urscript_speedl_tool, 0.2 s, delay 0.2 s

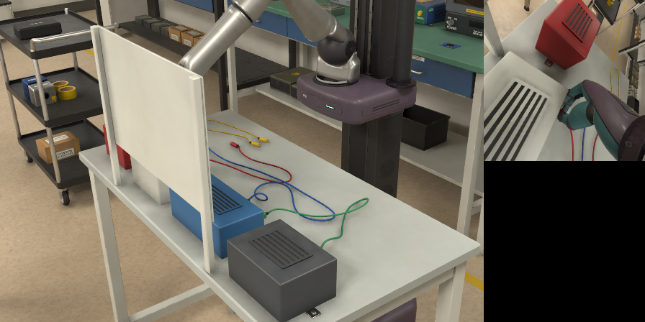R -201 772 1600, 23 94 -26, -43 34 84, 5, tips 13 35 124, 24 56 125, 8 55 125, -10 43 56, -22 42 51. Base. Camera 825, -2 45 89, 100 5 0

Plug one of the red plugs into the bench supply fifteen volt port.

speedl(in_tool([-0.014, 0.000, -0.001, 0.00, 0.00, 0.00]), a=5)
rq_move(255)
set_thumb([0.000, 0.000, 0.000])
set_index([0.000, 0.000, 0.000])
set_middle([0.000, 0.000, 0.000])
set_ring([0.000, 0.000, 0.000])
set_little([0.000, 0.000, 0.000])
set_base([0.000, 0.000, 0.00])
